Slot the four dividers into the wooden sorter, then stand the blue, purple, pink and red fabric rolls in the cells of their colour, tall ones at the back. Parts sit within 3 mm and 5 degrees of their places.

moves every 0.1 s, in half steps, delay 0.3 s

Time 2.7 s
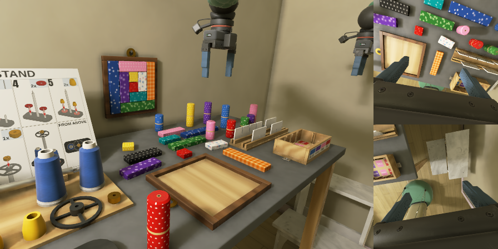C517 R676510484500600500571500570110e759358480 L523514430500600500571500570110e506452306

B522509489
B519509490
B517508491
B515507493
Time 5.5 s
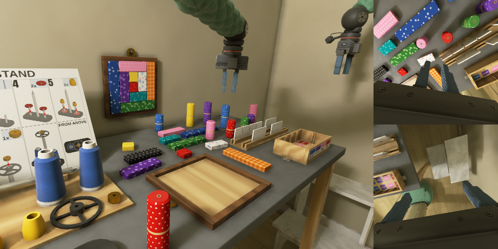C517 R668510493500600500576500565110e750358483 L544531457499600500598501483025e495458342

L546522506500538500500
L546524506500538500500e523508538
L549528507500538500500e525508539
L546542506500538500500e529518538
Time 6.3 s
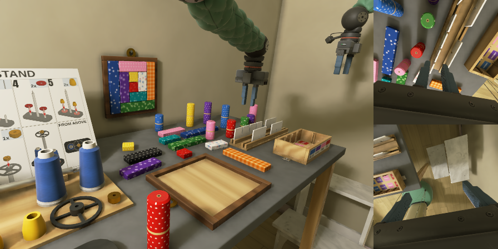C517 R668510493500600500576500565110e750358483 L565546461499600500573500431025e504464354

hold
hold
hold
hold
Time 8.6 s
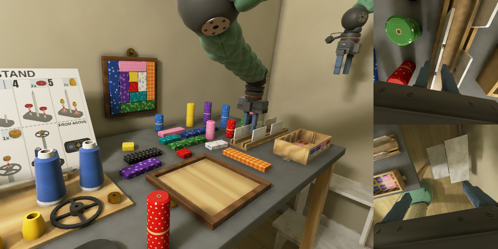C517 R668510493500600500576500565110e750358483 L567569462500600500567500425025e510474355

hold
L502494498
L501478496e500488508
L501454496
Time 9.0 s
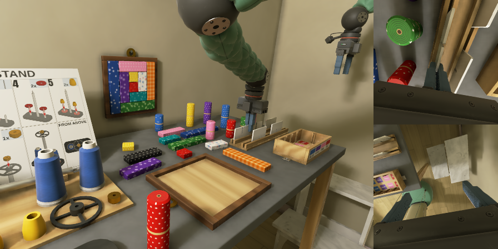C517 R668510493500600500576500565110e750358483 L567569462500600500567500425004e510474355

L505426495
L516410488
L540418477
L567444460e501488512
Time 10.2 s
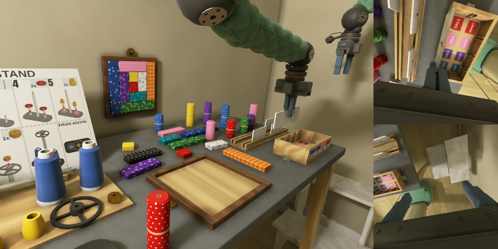C517 R668510493500600500576500565110e750358483 L603550442500600500566500425004e510472358

L519508485
L505500495
hold
hold
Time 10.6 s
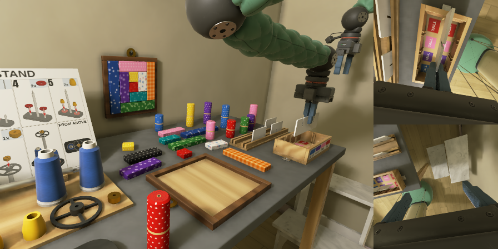C517 R668510493500600500576500565110e750358483 L611552437500600500566500425004e514476360

L498502498
L498508500503500497500
L498512500507500494500
L498512498508500492500
L499512496506500492500
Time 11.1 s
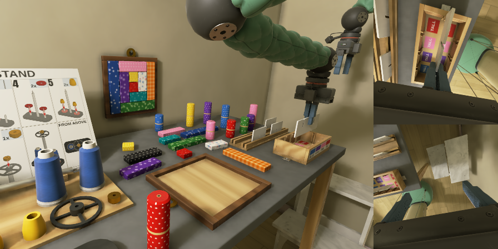C517 R668510493500600500576500565110e750358483 L611553438501600501566500425004e514477359

L499514494
L499512494
L497506495
L497506497497500505500
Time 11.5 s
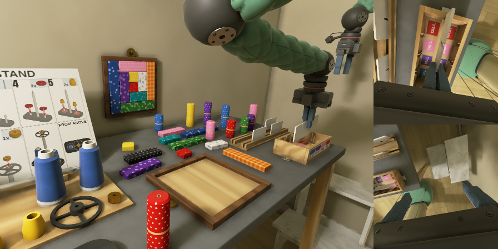C517 R668510493500600500576500565110e750358483 L611557438506600505566500425004e513479355

L500510498494500508500
L502520500494500508500
L502526500495500505500
L502528498
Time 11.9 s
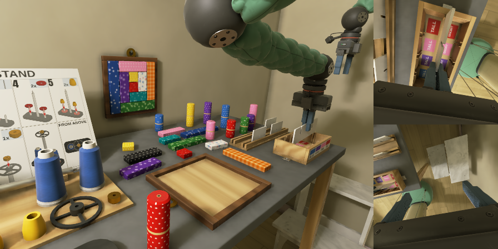C517 R668510493500600500576500565110e750358483 L611559437502600502566500425004e514480356

L502532498
L502526498
L500518498
L500508498
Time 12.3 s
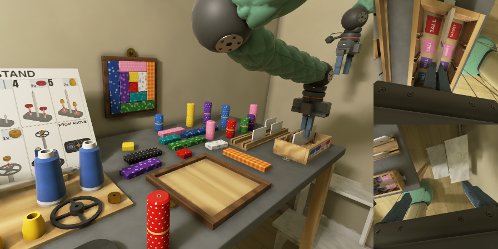C517 R668510493500600500576500565110e750358483 L611566438500600500566500425004e517483358

hold
hold
L500500498500500500520
hold
hold
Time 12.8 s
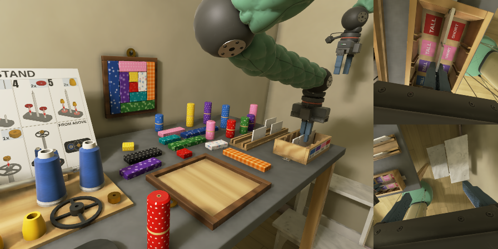C517 R668510493500600500576500565110e750358483 L611569438500600500566500425004e518484357

hold
hold
hold
L501486496e500492510
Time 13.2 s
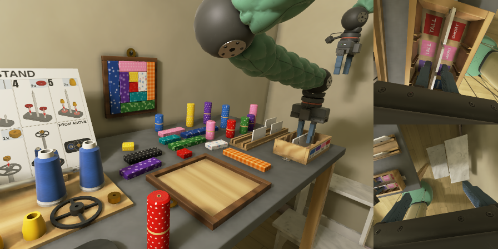C517 R668510493500600500576500565110e750358483 L611569438500600500566500425024e518484358

L501472496e496484511
L500450498
L500426498
L497416513
L492424539
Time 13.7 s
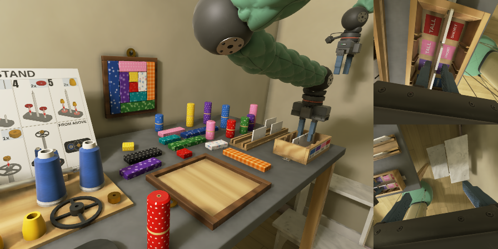C517 R668510493500600500576500565110e750358483 L611565438500600500566500425024e517481358

L489446562
L486476581500498500500e523478548
L482498592
L482504592
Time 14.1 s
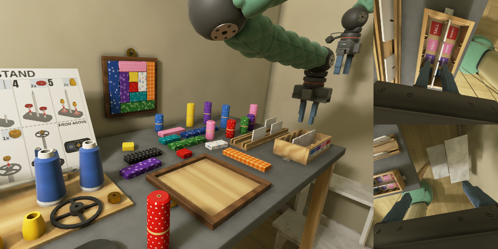C517 R668510493500600500576500565110e750358483 L610549444500600500566500425024e516474364

L481508590
L481512588502498500500
L485518569
L493522541
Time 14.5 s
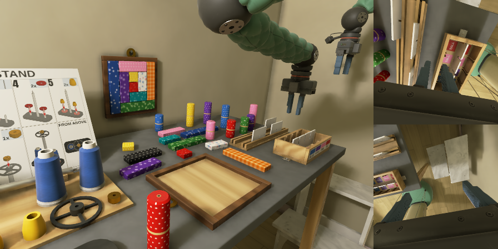C517 R668510494500600500576500565110e750358483 L606549464500600500567500425024e523472374

L496520519
hold
hold
hold
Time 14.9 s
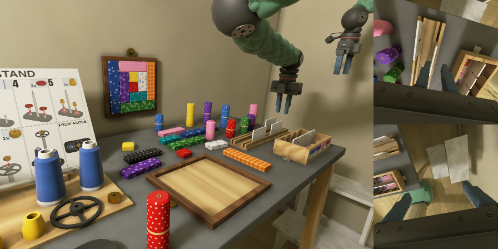C517 R668510493500600500576500565110e750358483 L604554478500600500567499426024e529473378

hold
L500514498e515504511
L500534498
L502550498500502500500
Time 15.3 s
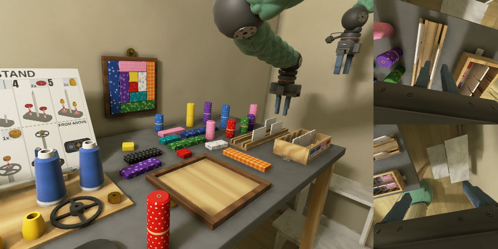C517 R668510493500600500576500565110e750358483 L604554478500600500567500426024e529473378

L502554498
L502546498
L500530498
L501514496
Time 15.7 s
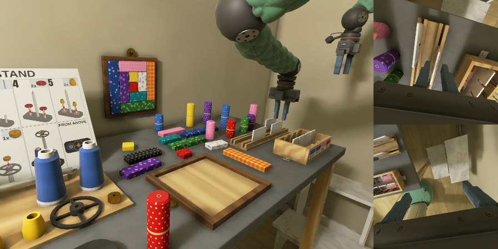C517 R668510493500600500576500565110e750358483 L604563478500600500567500425024e532477378

hold
hold
L500496498500500500476
hold
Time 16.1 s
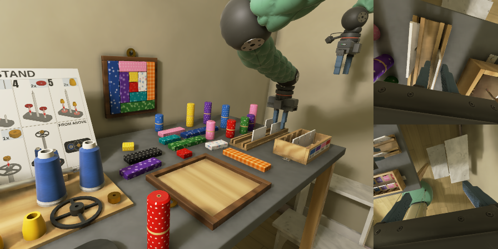C517 R668510493500600500576500565110e750358483 L604569478500600500567500425024e533480378

hold
hold
L499494496
L499476496
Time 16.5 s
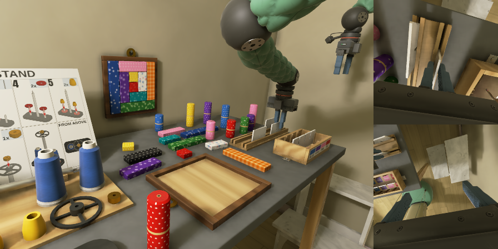C517 R668510493500600500576500565110e750358483 L604569478500600500567500425004e533479378

L499452496e494478512
L501422494500496500500e486466511
L502402489500490500500e481464508
L503414479500478500500e484476500
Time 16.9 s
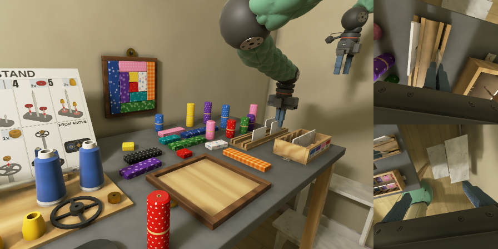C517 R668510493500600500576500565110e750358483 L603565478500600500567500425004e531477378

L504438470500466500500
L505466466500462500500
L502488465500462500500
L503498467500462500500
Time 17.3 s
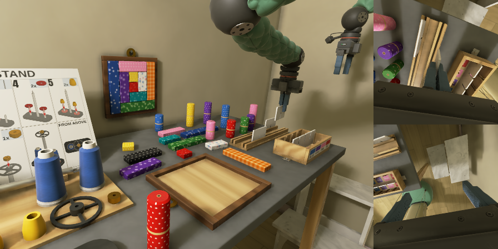C517 R668510493500600500576500565110e750358483 L604547474500600501578500437004e525471377

L505498466500462500500
L505498466500462500500
L504498464500462500500e499520486
L504498464500462500500e499518486
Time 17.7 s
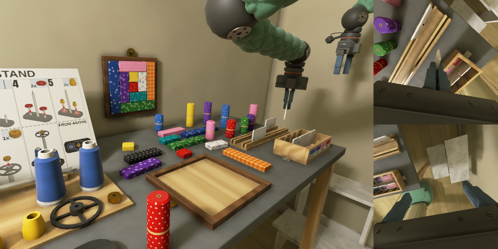C517 R668510493500600500576500565110e750358483 L605546468500600501593500462004e523475371

L505498466500462500500
L505496466500462498500
L505498466500462498500
L505498466500462500500
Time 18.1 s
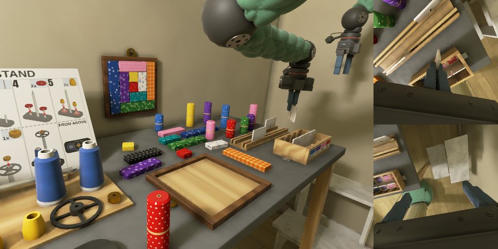C517 R668510493500600500576500565110e750358483 L606546460500600501600500491004e522480366

L503496467500462500500
L502498465498462500500
L504500464500462500500
L505498466500464500500e504520483
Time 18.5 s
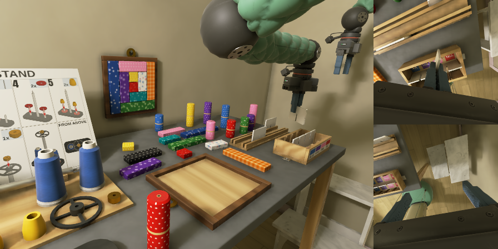C517 R668510493500600500576500565110e750358483 L607546453500600500597500524004e521486360

L505498466500462500500e504518483
L505500468500462500500
L505504466500464500500
L502508473500472500500
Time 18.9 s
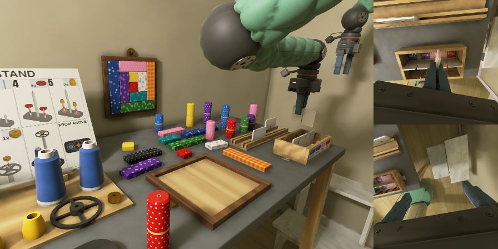C517 R668510493500600500576500565110e750358483 L608546447500600500588500547004e521490354

L502510483500482500500
L500506490500490500500
hold
hold
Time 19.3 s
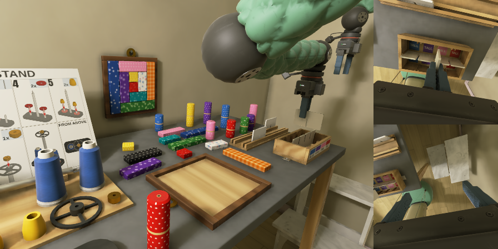C517 R668510493500600500576500565110e750358483 L608549441500600500575500566004e522496349

hold
L502506498502502502500
L502516498505502505500
L502518498508500508500
L501516496512500509500
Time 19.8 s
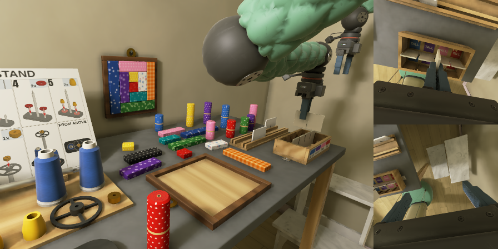C517 R668510493500600500576500565110e750358483 L608549441500600501575500566004e522496348

L501514496512500509500
L501512496510500508500
L500512498
L499514496502500502500
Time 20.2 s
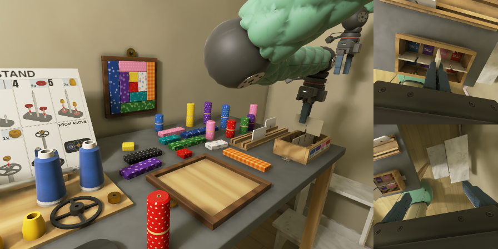C517 R668510493500600500576500565110e750358483 L608554441494600507575500566004e523498347

L501510496500500500500
L505504493498500498500
L503506495492500494500e504500509
L498512498487500489500
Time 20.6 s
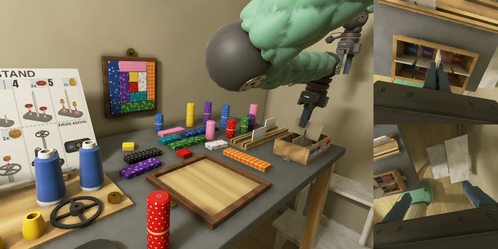C517 R668510493500600500576500565110e750358483 L609557441491599510575500566004e524499347

L498522500487500489500
L498528500492500492500
L498532498495500495500
L500532498
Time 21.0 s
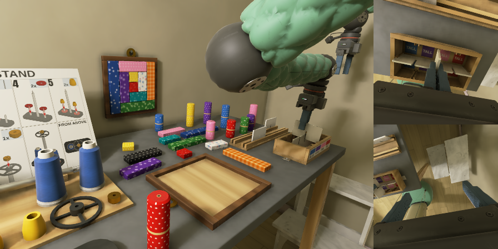C517 R668510493500600500576500565110e750358483 L608559441497600503575500566004e524500347

L500526498
L500518498
L500508498
hold
